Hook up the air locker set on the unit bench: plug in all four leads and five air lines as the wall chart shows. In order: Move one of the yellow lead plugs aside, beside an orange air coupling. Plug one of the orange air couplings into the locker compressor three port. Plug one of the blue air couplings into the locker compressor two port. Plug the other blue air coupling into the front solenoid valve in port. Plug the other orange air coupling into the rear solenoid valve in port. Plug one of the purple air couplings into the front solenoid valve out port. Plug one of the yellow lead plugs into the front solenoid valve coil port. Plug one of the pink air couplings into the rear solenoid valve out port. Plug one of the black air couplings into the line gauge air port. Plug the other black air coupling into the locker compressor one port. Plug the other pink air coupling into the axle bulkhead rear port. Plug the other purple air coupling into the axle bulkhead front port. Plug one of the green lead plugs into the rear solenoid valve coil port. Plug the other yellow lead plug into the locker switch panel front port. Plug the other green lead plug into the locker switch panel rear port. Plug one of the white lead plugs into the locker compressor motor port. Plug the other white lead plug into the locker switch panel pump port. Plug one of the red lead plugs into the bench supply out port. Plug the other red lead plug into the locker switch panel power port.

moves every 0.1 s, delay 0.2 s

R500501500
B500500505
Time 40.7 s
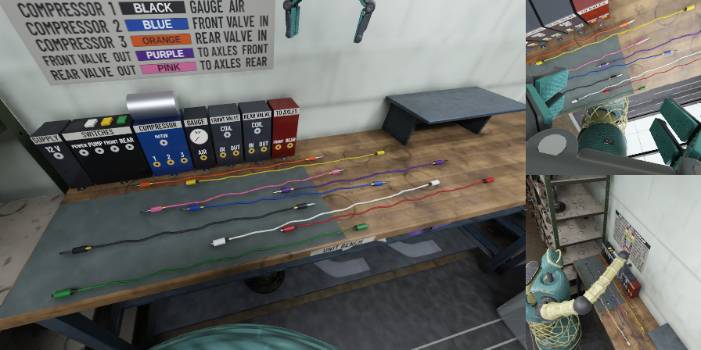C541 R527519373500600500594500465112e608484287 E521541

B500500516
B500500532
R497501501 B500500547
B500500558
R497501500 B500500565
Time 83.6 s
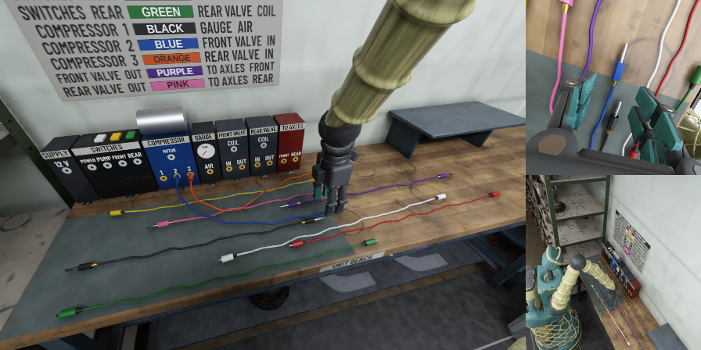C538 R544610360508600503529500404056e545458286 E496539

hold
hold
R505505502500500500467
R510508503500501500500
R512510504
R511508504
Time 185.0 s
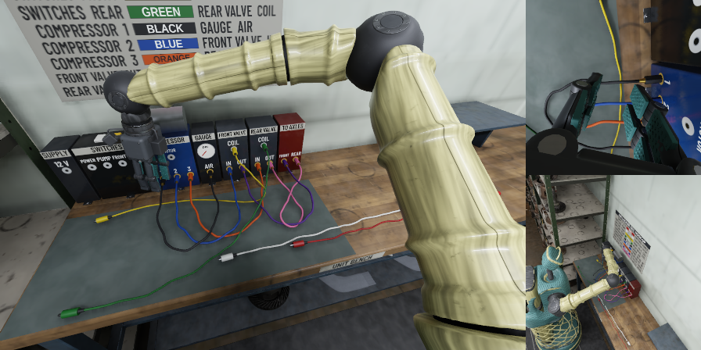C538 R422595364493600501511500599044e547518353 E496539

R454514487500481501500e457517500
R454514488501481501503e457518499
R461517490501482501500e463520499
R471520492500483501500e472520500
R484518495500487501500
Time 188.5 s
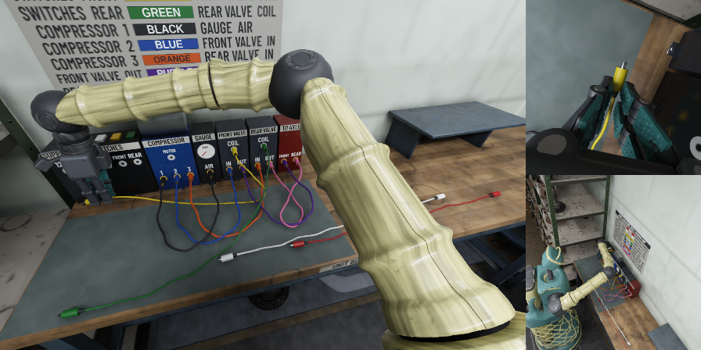C538 R391600355491600498474500597013e515531352 E496539

R505488501500518500500e504483493
R504490501500518500500e503487494
R504492501500518500500e503486494
R504493500500518500500e503485493
R505493500500517500500e503485493
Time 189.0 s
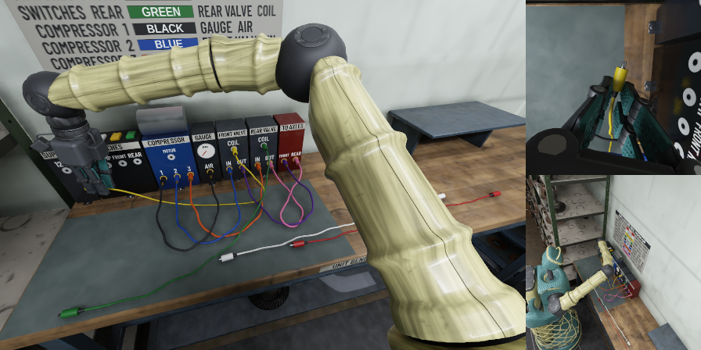C538 R394592355491600500508500600013e518521349 E496539

R505494501500517499500e502486493
R505495502500518499500e502487493
R504495501500518500500
R505495500500518500500
R505494501500518500500
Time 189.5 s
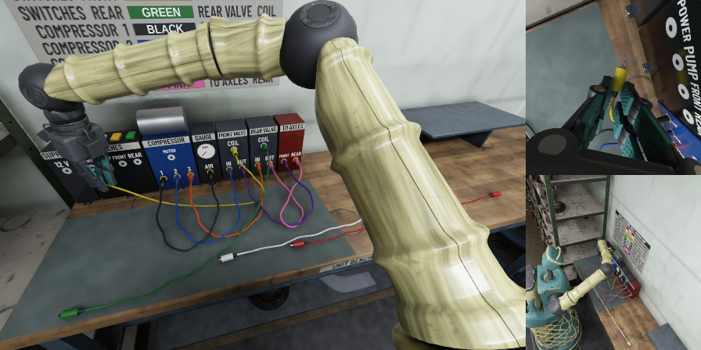C538 R396589356492600503538500593013e519515346 E496539

R505495501500518500500
R504496501500518500500e501488493
R504496501500518500500e501490493
R505497502500517500500e500489492
R505497502500517500500e500489492
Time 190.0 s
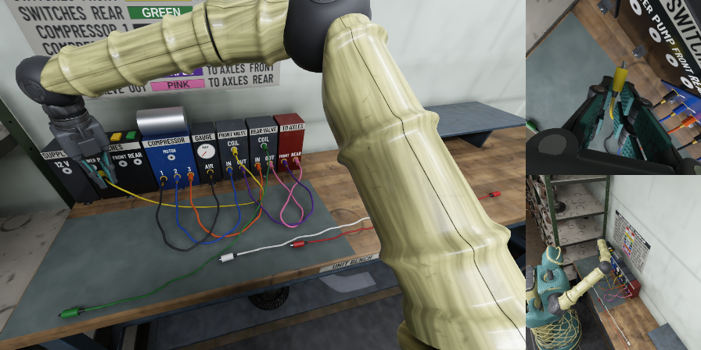C538 R399586356494600506570500572013e520508341 E496539

R504498503500518500500e499489492
R503500504500518500500e497491492
R502503507500518500500
R501508510500517500500
R500512512500514500500
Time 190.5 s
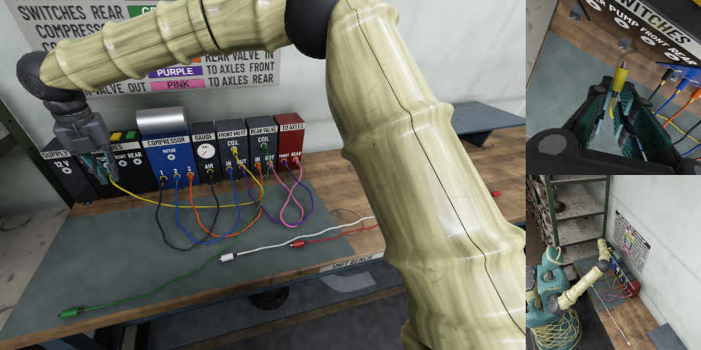C538 R401584358496600508590500544013e520502337 E496539

R498514512500510500500
R498511509500505500500
hold
hold
R500501499
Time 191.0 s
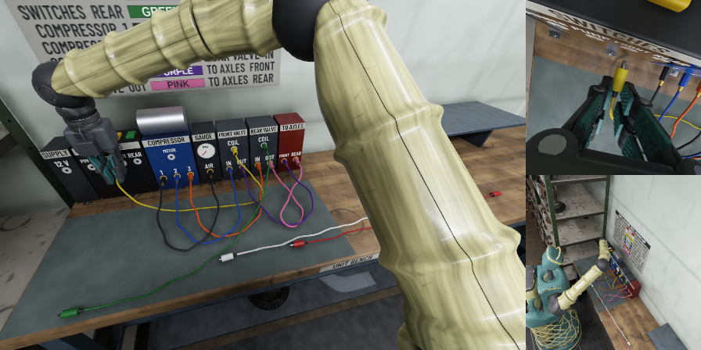C538 R400589364498600508597500526013e516503336 E496539

hold
hold
hold
R501501500
R501501500
hold
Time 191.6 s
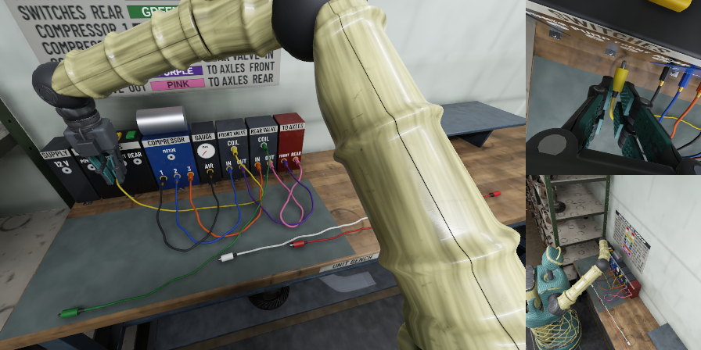C538 R400589364497600508597500526013e516503336 E496539

hold
R499500503499501499500
R497499507497501499500e496508505
R497500509497501499500e496509506
R497501510e496506503
R497501508
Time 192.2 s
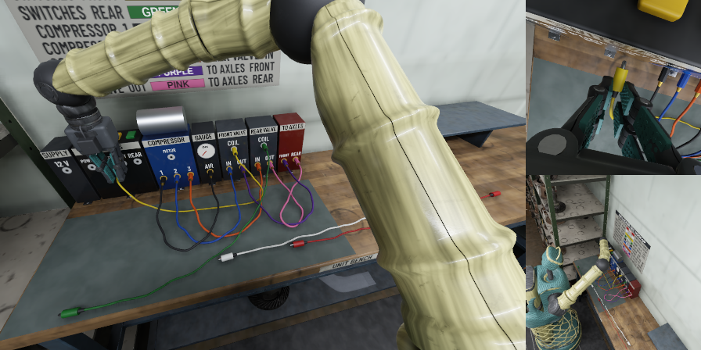C538 R400589366498600506597500525013e515505338 E496539

R498501508
R499502510
R498502512502500501500
hold
R499502508
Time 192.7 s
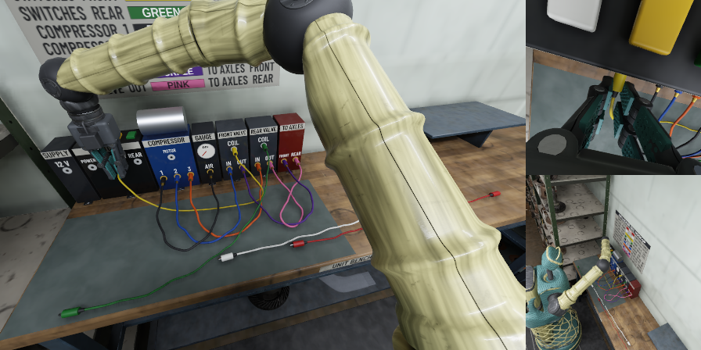C538 R399589369499600504597500525013e513508339 E496539

hold
hold
R500501505501500500500
R500501503501500500513
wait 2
R500501499500500500500
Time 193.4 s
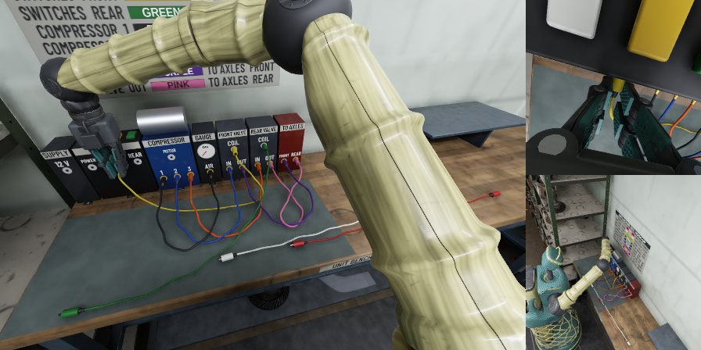C538 R399589370499600504597500525013e513507339 E496539

R500500497
R501494494500498500500
R502488489500496500500
R504487477500490500503e512489497
R506491467500484500505e515490498
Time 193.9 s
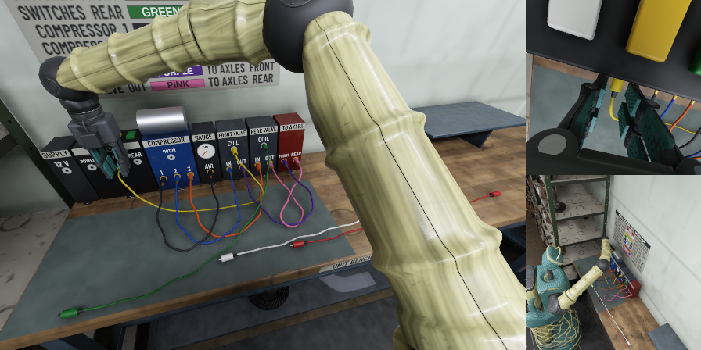C538 R399589370499600505597500525026e514506338 E496539

R506499465500482500500e514492499
R505507465500482500503e512496501
R505512465500481500500e510498502
R505512465500480500503e509500502
R505511466500481501500e508500502
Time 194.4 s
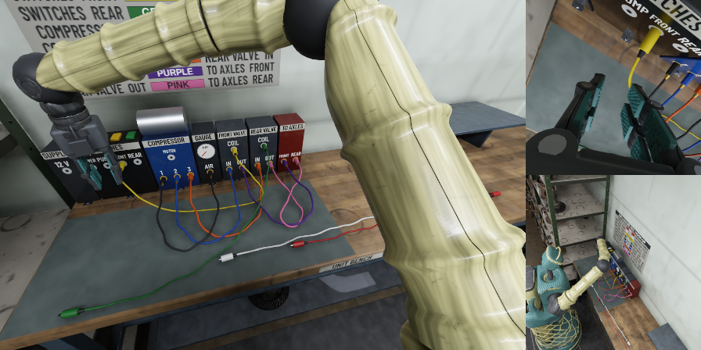C538 R402585353498600505586500551034e520502338 E496539

R505512466500481500504e507501503
R505512467500481500500e505502504
R504512465499481500503e504503503
R504511465499481500500e502503503
R504511465500481500503e502504503
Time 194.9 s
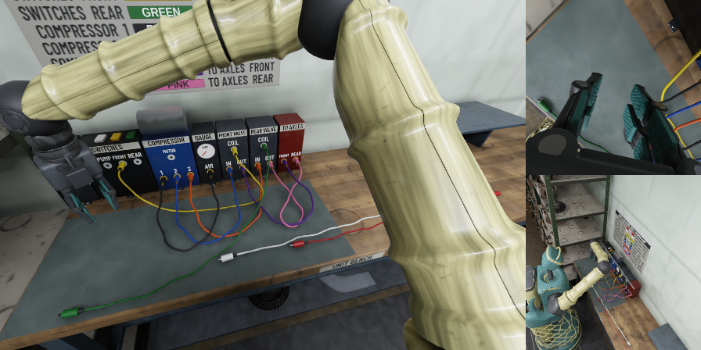C538 R405591334495600505561499579041e523503339 E496539

R505511466500481501500e501505504
R505512466500481500503e500506504
R505511466499481500500
R504512466499481500504
R504512466500482501500e496506503
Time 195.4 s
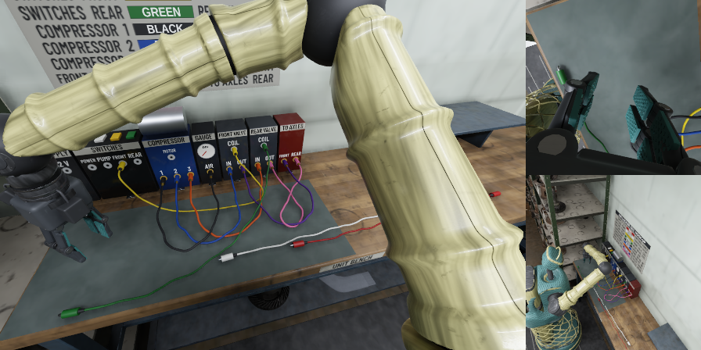C538 R408597315493600503529499596050e523505341 E496539

R505513467500481501500e495508504
R505515471499481500500e493510505
R503518476499482500500e492512506
R502518485500486500500e494512506
R501515493500491500503
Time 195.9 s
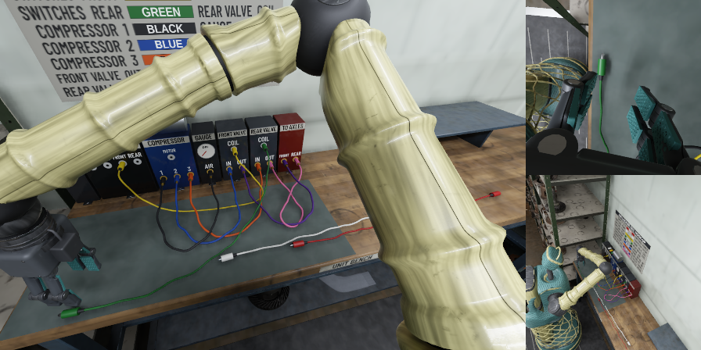C538 R410604297492600500493500600054e520510343 E496539

R500508498
R500504499499499500500
hold
hold
hold
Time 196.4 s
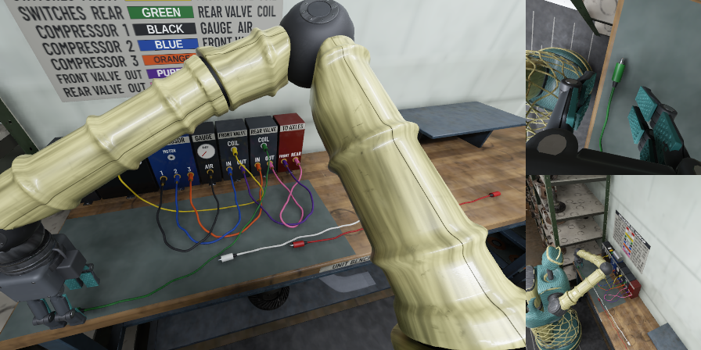C538 R411610293492600498478500598057e518514345 E496539

hold
R498508500501500500465
R495516500
R496519499
R499518500e497507503
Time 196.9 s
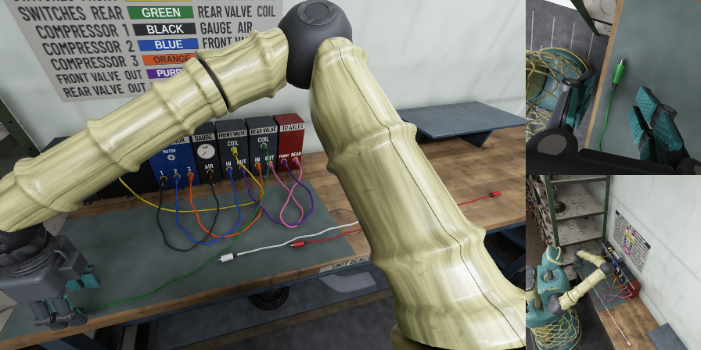C538 R410612293492600499478500598052e517514345 E496539

R501516501
R500513500
R499507499
R499505499500500501490
R499505499500500501490
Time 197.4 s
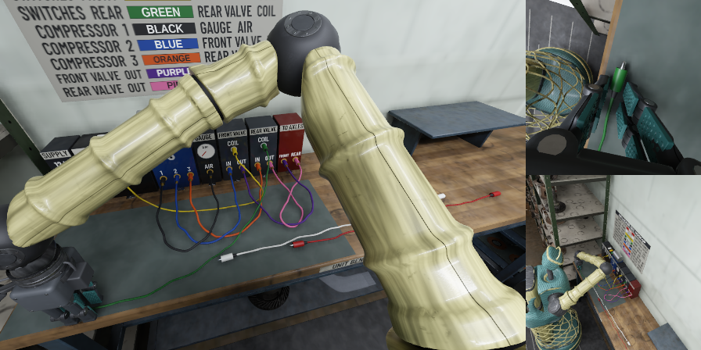C538 R410619293492600499478500598022e513518345 E496539

R499505499500501501490
hold
hold
hold
R499505501500500501485
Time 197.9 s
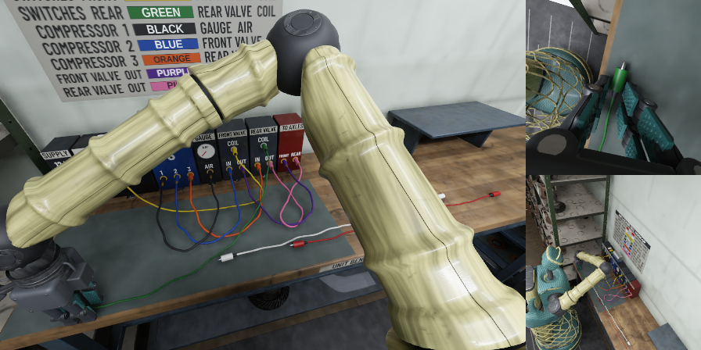C538 R410619293492600499478500598020e513517345 E496539

hold
hold
R500505501
R500504501
R500496501
R500486501500501500500e507492498
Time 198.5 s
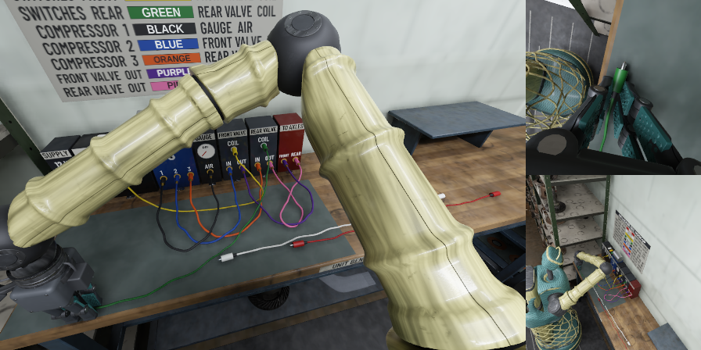C538 R410619293492600498479500598013e514518345 E496539

R500468502500504500500e512486496
R500455505500507500500e517479493
R500456514500511500500e518478492
R501463523500516500500e519480493
R501474529500518500500e517484494
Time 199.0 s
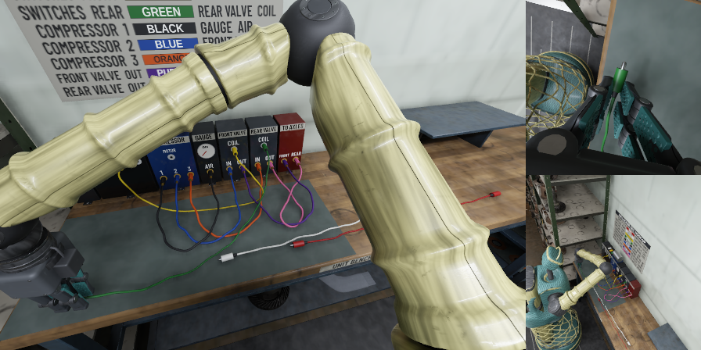C538 R410606294491600499484500599013e518512344 E496539

R501484531500519500500e513487495
R501491531500519500500e511489496
R501493531500519500500e510490495
R502495532500519500500e508491495
R502494532500519500500e508492496
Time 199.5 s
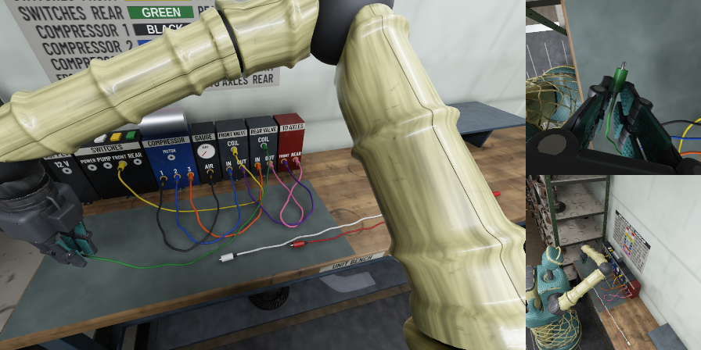C538 R410593309491600501518500598013e527504341 E496539

R502494532501519500500e507492496
R502494532501519499500e505492495
R502494531500519500500e503492495
R501494530500519500500e503493495
R501494532501519500500e502494495
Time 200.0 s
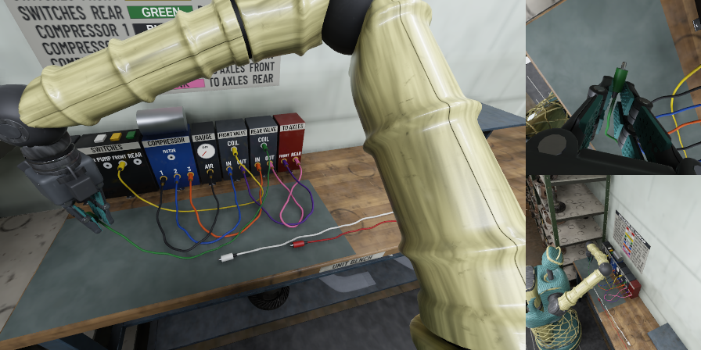C538 R411589327493600504552500586013e530501339 E496539

R501494532501518500500
R502494531500518500500
R502494530500519500500e499495496
R502496532500519500500e498497497
R501498532501518500500e496498498
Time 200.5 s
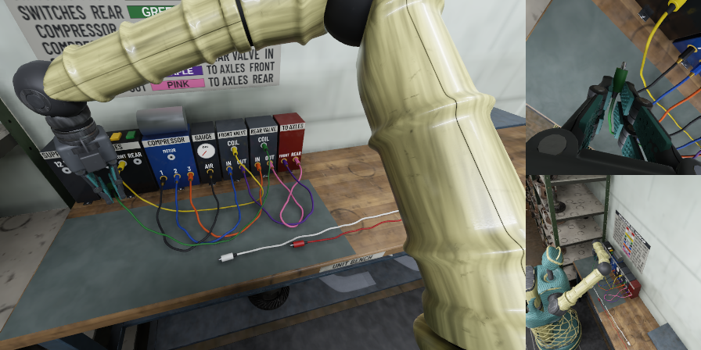C538 R411585344495600506578500562013e531498337 E496539

R499505533501518500500e492502500
R497513531500516500500e489505502
R496517524500512500500e490507503
R497515516501507500500
R498509507501503500500
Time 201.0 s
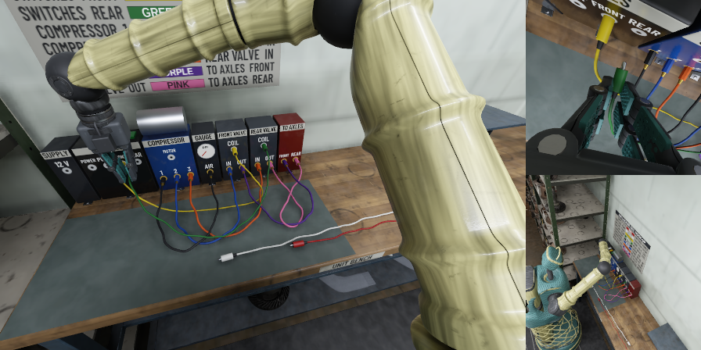C538 R411586362497600507595500532013e528500338 E496539

hold
hold
hold
R499500503499500500500
R497500507498500500500
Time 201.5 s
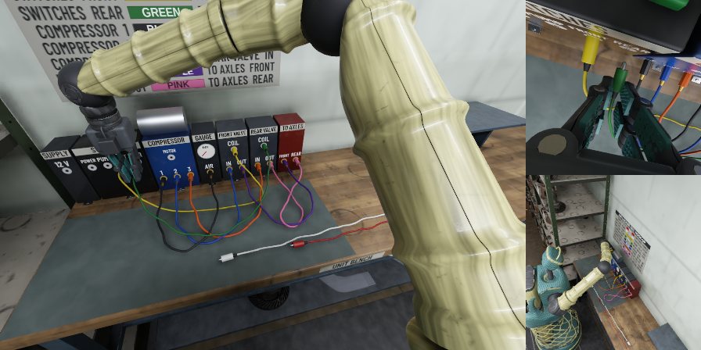C538 R410590366498600508597500525013e525502339 E496539

R497501510
R497501510
R497500509
R498501509
R498501510
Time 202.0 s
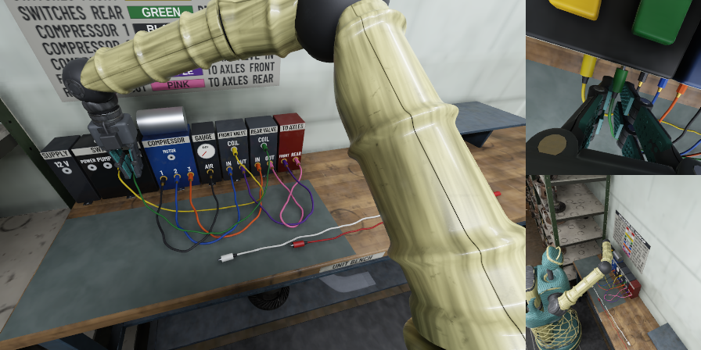C538 R409589371498600506597500526013e524504340 E496539

R498502511502500500500e499502501
R499502510
R499502508
hold
hold
